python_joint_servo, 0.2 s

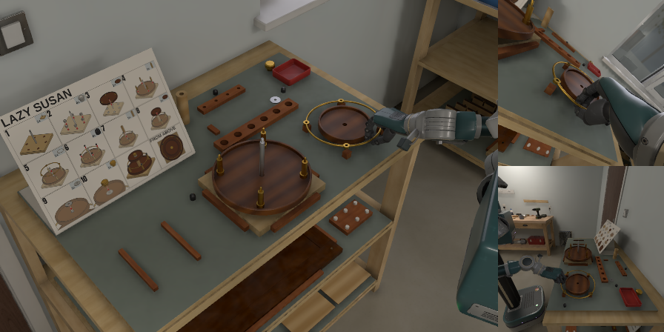R joints 118 123 -135 131 -161 45 -121, 381 -446 47, 31 -13 -94, 87 -36 34, 0, tips 15 43 123, 23 53 125, 6 52 124, -10 40 60, -21 39 54. Torso joints 648. Base. Camera 202 720 1066, 30 -64 -70, -91 -42 0
arm.servo_j([2.053, 2.151, -2.350, 2.289, -2.818, 0.779, -2.107])
arm.gripper.move(0.000)
arm.move_thumb(0.015, 0.043, 0.123)
arm.move_index(0.023, 0.053, 0.125)
arm.move_middle(0.006, 0.052, 0.124)
arm.move_ring(-0.010, 0.040, 0.060)
arm.move_little(-0.021, 0.039, 0.054)
torso.move(0.648)
base.move(0.000, 0.000, 0.000)

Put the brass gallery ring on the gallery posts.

arm.servo_j([2.021, 2.107, -2.261, 2.293, -2.716, 0.819, -2.133])
arm.move_thumb(0.016, 0.049, 0.121)
arm.move_index(0.023, 0.051, 0.124)
arm.move_middle(0.006, 0.050, 0.123)
arm.move_ring(-0.010, 0.040, 0.058)
arm.move_little(-0.021, 0.040, 0.052)
